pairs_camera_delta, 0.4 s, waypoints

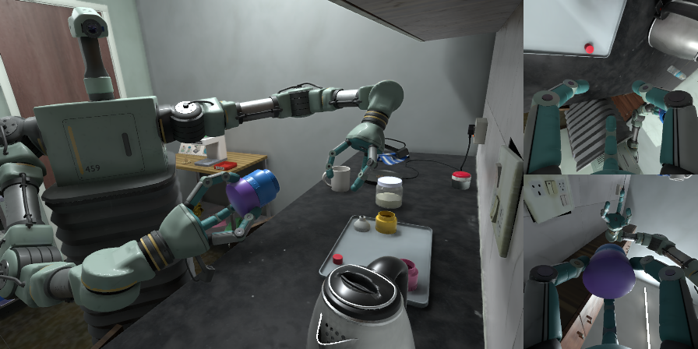R -39 46 523, 78 -46 41, -62 -52 59, 63, tips 0 -41 146, 32 19 146, -36 17 146. L 216 14 708, -43 90 -6, 27 6 -96, 72, tips 0 44 147, 38 -22 147, -38 -22 147. Base. Camera 469, -8 -95 -31

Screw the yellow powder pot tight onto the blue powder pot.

R: position x=+0 y=+0 z=+1 rotation rx=-43.1 ry=+25.2 rz=-22.7 grip=-15 thumb thumb_x=+0 thumb_y=+37 thumb_z=-15 index index_x=-35 index_y=-25 index_z=-20 middle middle_x=+43 middle_y=-25 middle_z=-25 | L: position x=+108 y=+24 z=+92 rotation rx=+23.0 ry=-34.1 rz=-19.3 grip=-1 thumb thumb_x=+0 thumb_y=+0 thumb_z=+0 index index_x=+1 index_y=+0 index_z=+0 middle middle_x=+0 middle_y=+0 middle_z=+0 | base forward=+0 left=+0 turn_left=+0.0
